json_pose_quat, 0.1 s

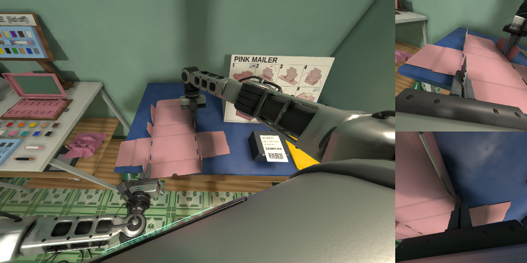R 503 -142 815, -37 8 -92, -21 -98 0, 2. L 347 105 804, 92 -19 -33, -21 -98 0, 2. Base. Head -19 55. Camera 108 -23 1312, 54 -19 -82, -33 -95 0
{"right": {"position": [0.503, -0.142, 0.815], "rotation": [0.018, -0.976, 0.102, 0.193], "gripper": 0.002}, "left": {"position": [0.347, 0.105, 0.804], "rotation": [0.061, 0.811, -0.084, 0.576], "gripper": 0.002}, "base": [0.000, 0.000, 0.000], "head": [-0.333, 0.960]}

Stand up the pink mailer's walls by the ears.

{"right": {"position": [0.499, -0.142, 0.820], "rotation": [0.011, -0.987, 0.103, 0.124], "gripper": 0.000}, "left": {"position": [0.353, 0.104, 0.807], "rotation": [0.050, 0.869, -0.090, 0.484], "gripper": 0.000}, "head": [-0.332, 0.959]}
